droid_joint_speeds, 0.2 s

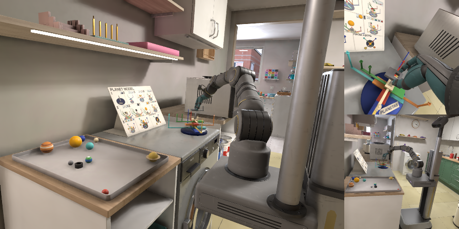R joints 69 47 20 56 9 43 -5, 453 -485 152, 27 21 -94, 61 -79 0, 12, tips 13 22 105, 13 57 106, 6 37 53. Torso joints 525. Base. Camera -21 719 348, 46 -87 -18, -88 -48 5

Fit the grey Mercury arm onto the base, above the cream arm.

[-0.01, 0.02, -0.02, 0.03, 0.00, -0.07, 0.02, 1.00, 0.008, 0.005, 0.000, 0.000, 0.000, 0.000, 0.000, 0.000, 0.000, 0.000, 0.000, 0.000, 0.00]
